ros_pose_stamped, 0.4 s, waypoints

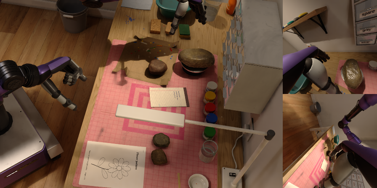R 576 331 234, 51 49 -71, -70 72 -1, 92, tips 27 1 218, 27 163 219, 11 76 130, -17 71 115, -37 68 104. L 515 1041 235, 20 -2 -98, -11 -99 0, 168, tips 27 19 216, 37 -183 218, 7 -183 220, -22 -184 213, -49 -181 180. Camera 1422 -59 1422, -45 41 -79, 60 80 7
right_pose: {position: {x: 0.5759, y: 0.3305, z: 0.2342}, orientation: {x: -0.350, y: 0.855, z: 0.141, w: 0.356}}
right_gripper: {position: 0.0925}
right_thumb: {thumb_x: 0.0267, thumb_y: 0.0007, thumb_z: 0.2180}
right_index: {index_x: 0.0265, index_y: 0.1628, index_z: 0.2191}
right_middle: {middle_x: 0.0112, middle_y: 0.0759, middle_z: 0.1297}
right_ring: {ring_x: -0.0173, ring_y: 0.0706, ring_z: 0.1154}
right_little: {little_x: -0.0371, little_y: 0.0684, little_z: 0.1040}
left_pose: {position: {x: 0.5149, y: 1.0413, z: 0.2354}, orientation: {x: 0.993, y: -0.053, z: 0.101, w: 0.006}}
left_gripper: {position: 0.1680}
left_thumb: {thumb_x: 0.0266, thumb_y: 0.0186, thumb_z: 0.2162}
left_index: {index_x: 0.0372, index_y: -0.1828, index_z: 0.2178}
left_middle: {middle_x: 0.0073, middle_y: -0.1829, middle_z: 0.2197}
left_ring: {ring_x: -0.0218, ring_y: -0.1838, ring_z: 0.2133}
left_little: {little_x: -0.0493, little_y: -0.1806, little_z: 0.1802}

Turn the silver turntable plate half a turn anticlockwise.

right_pose: {position: {x: 0.5762, y: 0.3305, z: 0.2342}, orientation: {x: -0.350, y: 0.855, z: 0.141, w: 0.356}}
right_gripper: {position: 0.0923}
right_thumb: {thumb_x: 0.0268, thumb_y: 0.0008, thumb_z: 0.2180}
right_index: {index_x: 0.0265, index_y: 0.1626, index_z: 0.2192}
right_middle: {middle_x: 0.0112, middle_y: 0.0758, middle_z: 0.1292}
right_ring: {ring_x: -0.0174, ring_y: 0.0707, ring_z: 0.1155}
right_little: {little_x: -0.0369, little_y: 0.0684, little_z: 0.1035}
left_pose: {position: {x: 0.5136, y: 1.0420, z: 0.2355}, orientation: {x: 0.994, y: -0.050, z: 0.097, w: 0.005}}
left_thumb: {thumb_x: 0.0267, thumb_y: 0.0178, thumb_z: 0.2164}
left_index: {index_x: 0.0371, index_y: -0.1831, index_z: 0.2186}
left_middle: {middle_x: 0.0073, middle_y: -0.1831, middle_z: 0.2197}
left_little: {little_x: -0.0492, little_y: -0.1807, little_z: 0.1803}
